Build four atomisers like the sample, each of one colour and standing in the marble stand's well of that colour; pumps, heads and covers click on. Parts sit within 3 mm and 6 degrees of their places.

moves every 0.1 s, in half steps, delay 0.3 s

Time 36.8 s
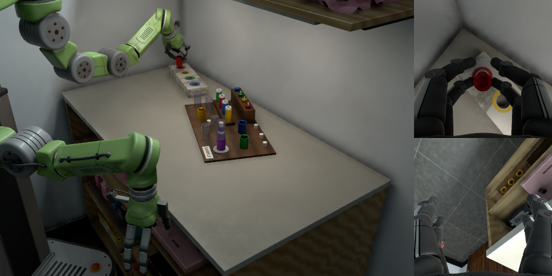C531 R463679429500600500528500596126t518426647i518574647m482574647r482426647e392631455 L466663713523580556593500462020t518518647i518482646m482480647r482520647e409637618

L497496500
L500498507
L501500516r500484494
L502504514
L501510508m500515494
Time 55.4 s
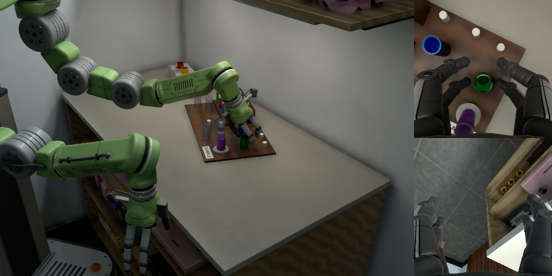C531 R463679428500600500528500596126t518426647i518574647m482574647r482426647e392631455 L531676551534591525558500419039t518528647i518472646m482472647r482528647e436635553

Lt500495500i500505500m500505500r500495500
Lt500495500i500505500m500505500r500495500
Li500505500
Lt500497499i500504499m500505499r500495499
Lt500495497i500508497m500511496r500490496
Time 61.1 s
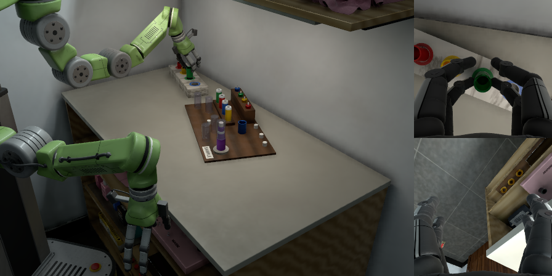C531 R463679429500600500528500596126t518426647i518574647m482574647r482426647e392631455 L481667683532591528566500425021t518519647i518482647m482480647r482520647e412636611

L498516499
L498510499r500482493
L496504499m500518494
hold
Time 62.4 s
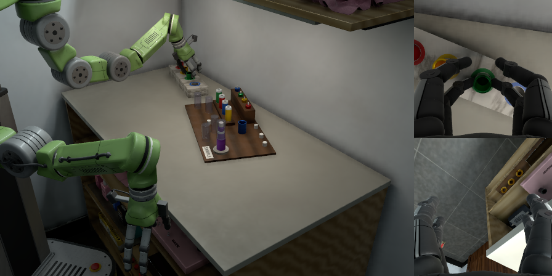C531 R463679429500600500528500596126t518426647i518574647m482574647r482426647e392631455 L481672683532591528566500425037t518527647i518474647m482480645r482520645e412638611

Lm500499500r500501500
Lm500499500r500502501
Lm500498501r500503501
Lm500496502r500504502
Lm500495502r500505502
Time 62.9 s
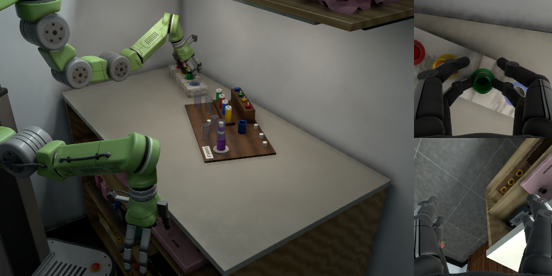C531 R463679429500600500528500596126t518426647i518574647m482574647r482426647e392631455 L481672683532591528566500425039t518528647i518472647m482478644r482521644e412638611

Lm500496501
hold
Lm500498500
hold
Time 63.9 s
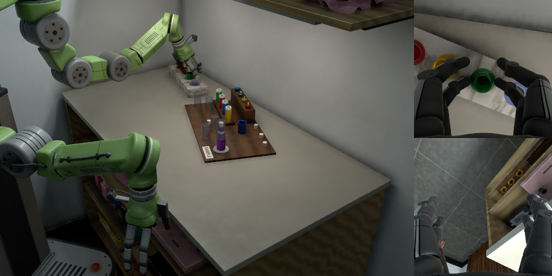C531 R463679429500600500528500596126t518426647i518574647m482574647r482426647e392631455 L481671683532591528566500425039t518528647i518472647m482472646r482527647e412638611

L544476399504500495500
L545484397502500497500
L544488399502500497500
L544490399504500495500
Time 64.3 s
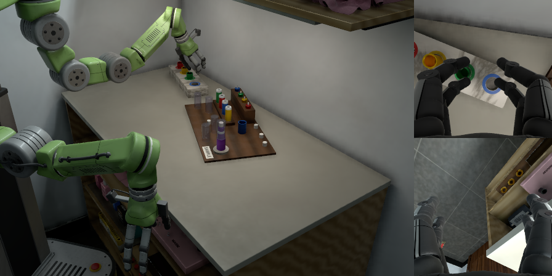C531 R463679429500600500528500596126t518426647i518574647m482574647r482426647e392631455 L487662671534589530566500425039t518528647i518472647m482472646r482527647e413638604

L542490397504500495500
L544490396504500495500
L545492397502500494500
L545494397501500496500
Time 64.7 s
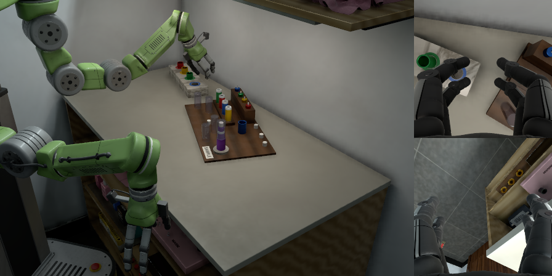C531 R463679429500600500528500596126t518426647i518574647m482574647r482426647e392631455 L496660650536588532566501425039t518528647i518472647m482472646r482527647e415641594

L544494399502500497500
L542496397504500495500
L542498397504500495500
L545498397504500495500
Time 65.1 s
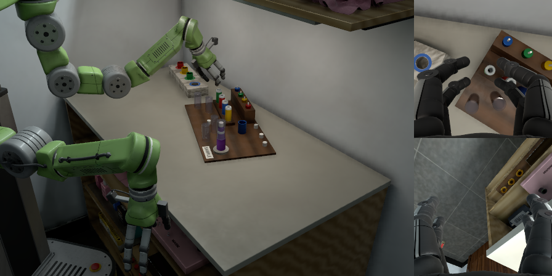C531 R463679429500600500528500596126t518426647i518574647m482574647r482426647e392631455 L506658629539586534566500425039t518528647i518472647m482472646r482527647e418642584

L545498397504500495500
L545500397504502495500
L544504399504502495500
L543508400504500495500
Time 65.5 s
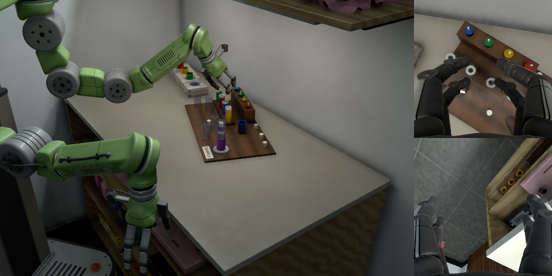C531 R463679429500600500528500596126t518426647i518574647m482574647r482426647e392631455 L517658606541583537567500425039t518528647i518472647m482472646r482527647e423641573

L541512403502500494500
L532516422501500496500
L522520446
L510514473501500498500
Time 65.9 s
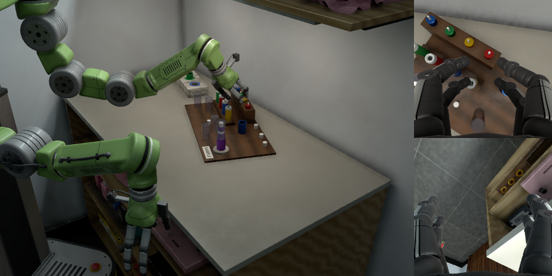C531 R463679429500600500528500596126t518426647i518574647m482574647r482426647e392631455 L525659587543581539566500425039t518528647i518472647m482472646r482527647e427640565

hold
hold
hold
hold
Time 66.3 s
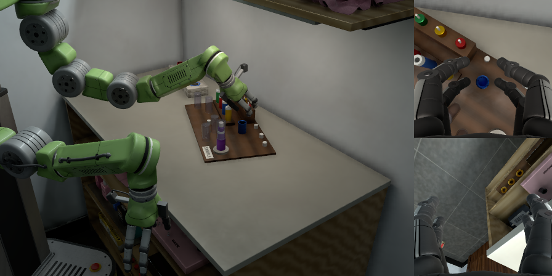C531 R463679428500600500528500596126t518426647i518574647m482574647r482426647e392631455 L531663575545580540567500425039t518528647i518472647m482472646r482527647e430639560

hold
L498498503
hold
hold
hold
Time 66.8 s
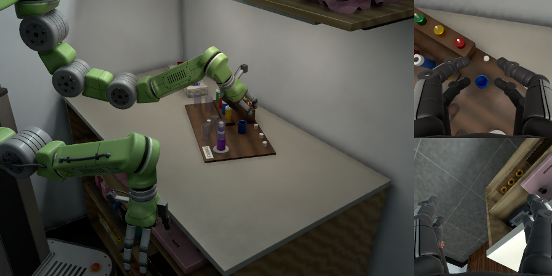C531 R463679428500600500528500596126t518426647i518574647m482574647r482426647e392631455 L531663575545580540567500425039t518528647i518472647m482472646r482527647e430639560

L497508500
L497522500
L497544500
L497558500
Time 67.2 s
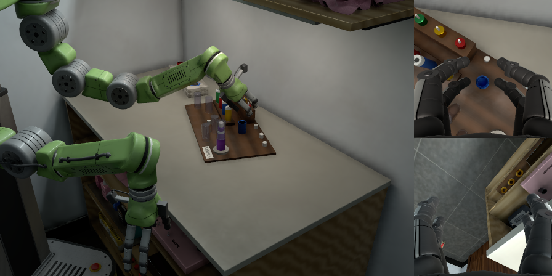C531 R463679428500600500528500596126t518426647i518574647m482574647r482426647e392631455 L530663576545580540567500425039t518528647i518472647m482472646r482527647e430640560

L497550500
L497528500
L497508500
hold
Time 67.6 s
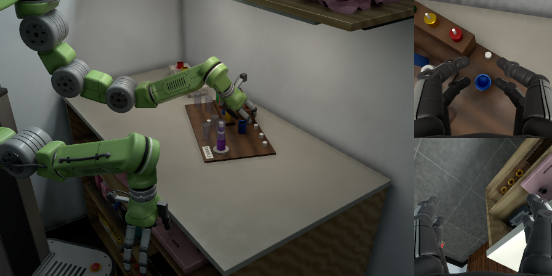C531 R463679428500600500528500596126t518426647i518574647m482574647r482426647e392631455 L530672576545580540567500425039t518528647i518472647m482472646r482527647e429643560

hold
Lt500497500i500503500m500502500r500497500
Lt500495500i500505500m500508500r500495500
Li500505500m500510500r500495500
Lt500495500i500505500m500504500r500495500
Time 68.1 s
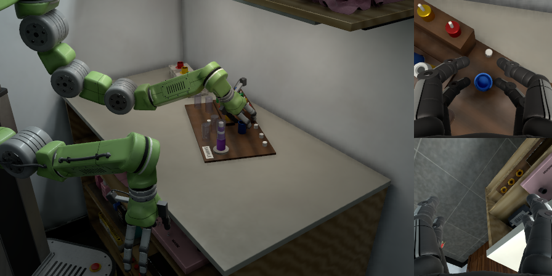C531 R463679428500600500528500596126t518426647i518574647m482574647r482426647e392631455 L530675576545580540567500425039t518528647i518472647m482472646r482527647e428644560

Lt500495500i500505500m500504500r500495500
Lt500498499i500504499m500503499r500496499
Lt500496498i500508497m500509497r500491497
Lt500493497i500512495m500515495r500486495
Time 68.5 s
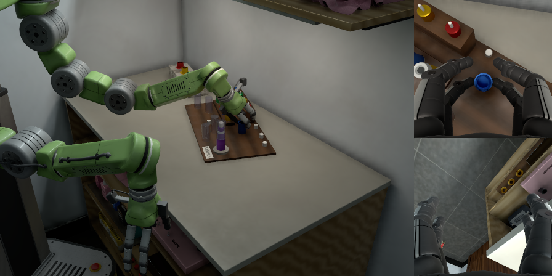C531 R463679428500600500528500596126t518426647i518574647m482574647r482426647e392631455 L530675576545580540567500425027t518521646i518478647m482479646r482522647e428644560

Lt500492497i500512495m500516494r500484494
Li500508497
L498496499t500498499i500503499
L498478499
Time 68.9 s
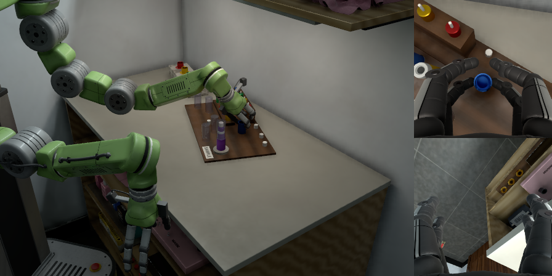C531 R463679428500600500528500596126t518426647i518574647m482574647r482426647e392631455 L530675576545580540567500425007t518514644i518490642m482481646r482520646e428644560

L497452500
L499422502
L496406505
L484412525
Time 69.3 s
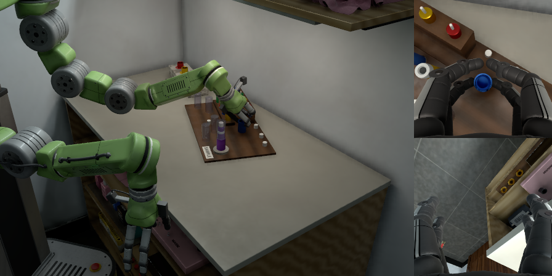C531 R463679428500600500528500596126t518426647i518574647m482574647r482426647e392631455 L530671576545580540566500425002t518512643i518493641m482481646r482520646e428643560

L468434554
L458464578
L451482591500500500500
L448496596
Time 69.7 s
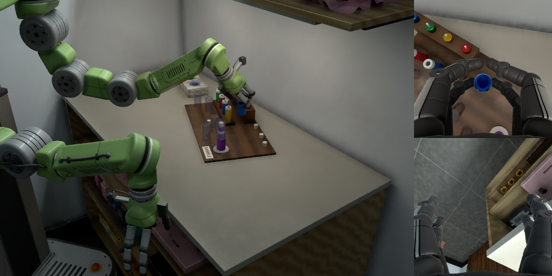C531 R463679428500600500528500596126t518426647i518574647m482574647r482426647e392631455 L528656579545580540566500425002t518512643i518493641m482481646r482520646e430638561

L447498597
L448502596
L448502596
L448504596
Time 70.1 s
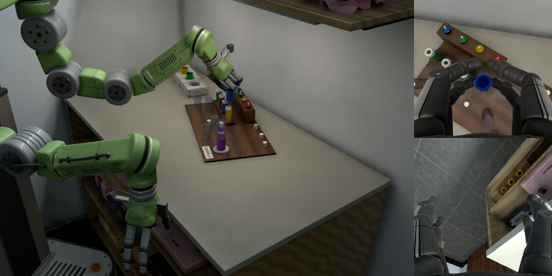C531 R463679429500600500528500596126t518426647i518574647m482574647r482426647e392631455 L519652597546580539566499425002t518512643i518493641m482481646r482520646e424640568

L448506596500500500500
L448508596
L448510596
L449510594
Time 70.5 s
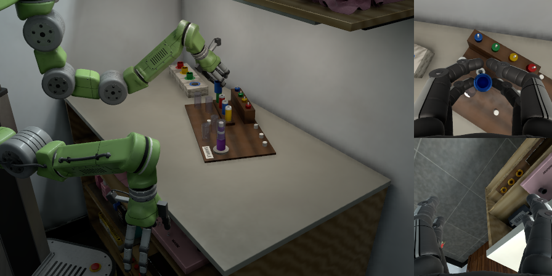C531 R463679429500600500528500596126t518426647i518574647m482574647r482426647e392631455 L509653617546580540566499425002t518512643i518493641m482481646r482520646e417644576

L449512594
L449514594
L447518593
L447520593
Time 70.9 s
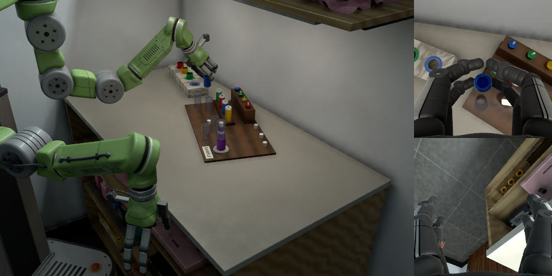C531 R463679429500600500528500596126t518426647i518574647m482574647r482426647e392631455 L499656636546580539566499425002t518512643i518493641m482481646r482520646e411646584

L451522588
L461526568
L473526544
L485516521
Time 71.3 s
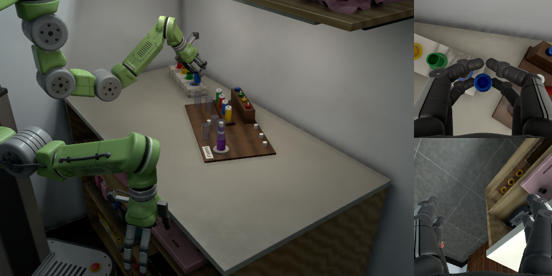C531 R463679429500600500528500596126t518426647i518574647m482574647r482426647e392631455 L487660658545580539566499425002t518512643i518493641m482481646r482520646e406648593

L494504508
L498498499
hold
hold
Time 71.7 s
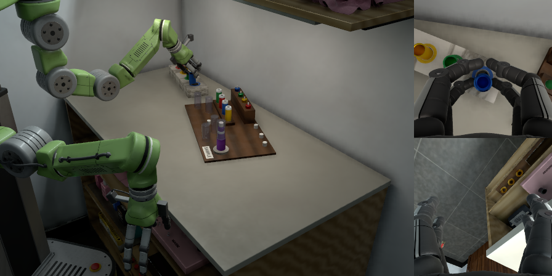C531 R463679429500600500528500596126t518426647i518574647m482574647r482426647e392631455 L484664665545580539566499425002t518512643i518493641m482481646r482520646e404649594

hold
hold
L497496498
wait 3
L506498505
